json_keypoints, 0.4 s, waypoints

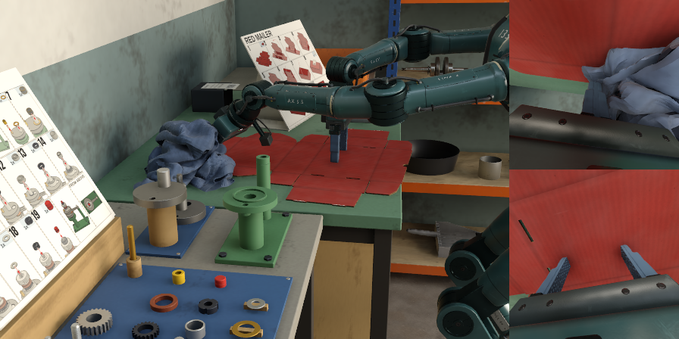R 484 122 15, 1 0 -100, -3 100 0, 88. L 774 260 42, 68 -15 -72, 20 98 -1, 0. Base. Camera 133 1597 523, 34 -87 -34, -93 -36 -3
{"right": {"points": [482.7, 121.5, 135.1, 485.9, 67.8, 15.1, 482.4, 175.4, 15.1]}, "left": {"points": [692.4, 278.0, 128.1, 776.0, 270.0, 41.9, 772.0, 250.4, 42.1]}, "base": [0.0, 0.0, 0.000]}

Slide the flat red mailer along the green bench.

{"right": {"points": [473.6, 111.8, 127.1, 475.6, 58.0, 7.0, 472.2, 165.9, 7.1]}, "left": {"points": [693.7, 281.6, 127.3, 777.3, 273.7, 40.9, 773.3, 253.8, 41.2]}, "base": [0.1, 0.0, 0.000]}
